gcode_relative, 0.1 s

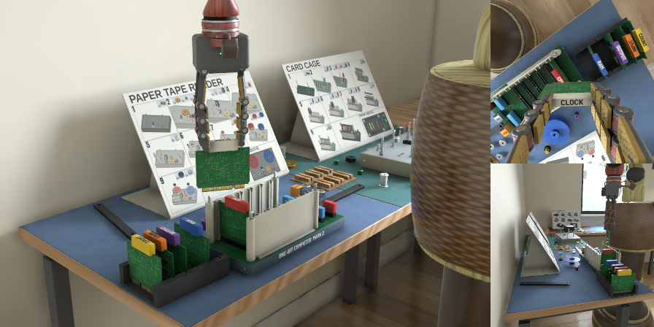R 436 347 250, 0 0 -100, 60 80 0, 52. Base. Camera -224 1118 538, 59 -74 -32, -79 -62 -1

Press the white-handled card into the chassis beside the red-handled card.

G91 G1 X-1.3 Y-3.0 Z0.4 A0.0 B0.0 C-6.0 S43.5
